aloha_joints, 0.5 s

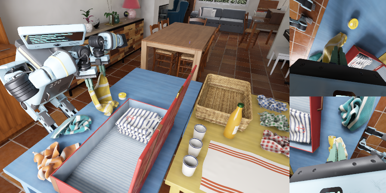R joints 141 30 -79 108 103 -100 -37, 472 -97 214, 14 4 -99, -88 -45 -14, 4. L joints 144 28 -78 114 106 -100 17, 427 80 218, 16 -1 -99, 94 31 15, 3. Torso joints 288. Base. Camera 1113 -774 740, -34 77 -54, 90 43 4
[2.514, 0.487, -1.364, 1.996, 1.844, -1.752, 0.302, 0.03, 2.466, 0.525, -1.374, 1.879, 1.793, -1.753, -0.646, 0.04, 0.288, 0.000, 0.000, 0.000]

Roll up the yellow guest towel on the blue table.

[2.555, 0.491, -1.300, 1.900, 1.840, -1.808, -0.016, 0.00, 2.574, 0.541, -1.354, 1.887, 1.856, -1.774, -0.288, 0.00, 0.288, 0.000, 0.000, 0.000]
